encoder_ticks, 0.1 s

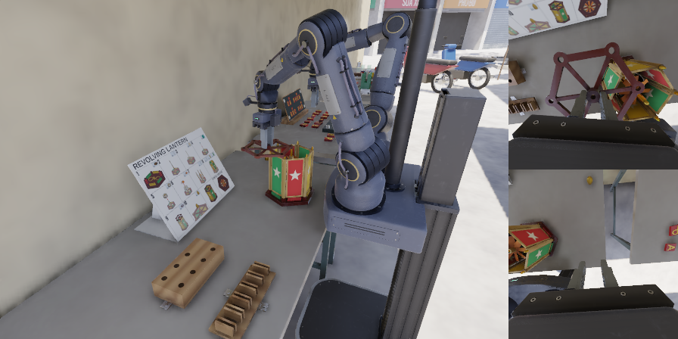R joints 14 -4 2 106 -21 75 -7, 340 -351 1148, 0 -1 -100, 0 -100 1, 28. L joints -28 25 1 103 -21 64 26, 402 64 1085, 1 1 -100, -25 -97 -1, 24. Torso joints 584. Base. Camera 8 988 1460, 40 -81 -43, -90 -43 -2
2203,2007,2069,3249,1814,2896,1969,28,1726,2331,2060,3219,1815,2771,2340,24,584,0,0,2048

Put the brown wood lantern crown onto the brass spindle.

2203,2007,2068,3249,1814,2896,1969,28,1661,2357,2080,3188,1827,2801,2417,0,584,0,0,2048
